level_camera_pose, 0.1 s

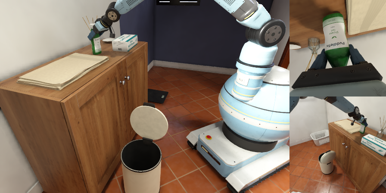R -322 240 1156, -68 65 35, -45 0 -89, 66. Camera 1185, 0 51 86, 100 1 0
R419560539432565535455500411066

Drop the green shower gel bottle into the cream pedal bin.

R422550535432564535455500411060
